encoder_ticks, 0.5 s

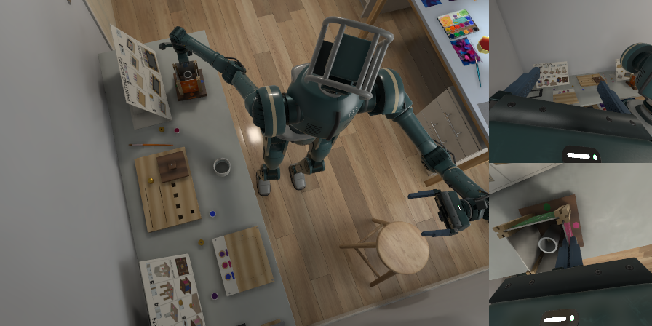R joints -59 9 124 48 -138 94 -46, -435 -502 131, 0 0 -100, -100 -4 0, 1. L joints 66 30 -18 78 -55 88 -57, 503 140 578, -9 -99 -7, -97 11 -24, 110. Torso joints 503. Base. Camera 561 -428 1571, -29 8 -95, 18 98 3
1372,2154,3457,2592,482,3119,1522,1,2803,2392,1848,2932,1420,3051,1394,110,503,0,0,2048

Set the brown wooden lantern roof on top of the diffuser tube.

1377,2156,3449,2577,483,3101,1518,22,2803,2392,1848,2932,1420,3051,1394,110,502,0,0,2048
